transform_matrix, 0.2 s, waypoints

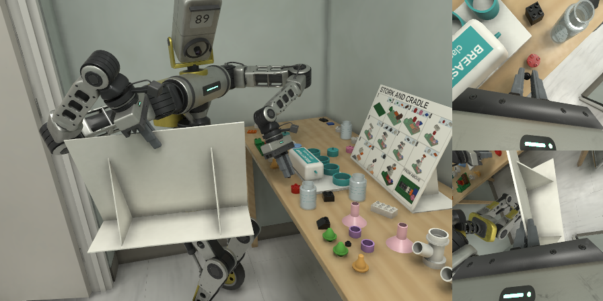R 219 -441 301, 12 45 -88, 50 -79 -34, 3. L 396 -19 56, 43 -14 -89, -30 -95 0, 15. Base. Camera 753 -1004 552, -48 80 -36, 87 49 -9
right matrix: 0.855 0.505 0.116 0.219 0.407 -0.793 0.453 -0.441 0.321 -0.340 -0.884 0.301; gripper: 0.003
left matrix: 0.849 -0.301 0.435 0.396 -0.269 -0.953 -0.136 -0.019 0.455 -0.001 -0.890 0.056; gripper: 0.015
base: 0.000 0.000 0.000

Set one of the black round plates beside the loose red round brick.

right matrix: 0.856 0.504 0.117 0.219 0.405 -0.793 0.455 -0.441 0.322 -0.342 -0.883 0.302; gripper: 0.000
left matrix: 0.832 -0.351 0.429 0.395 -0.313 -0.936 -0.159 -0.018 0.457 -0.002 -0.889 0.038; gripper: 0.000
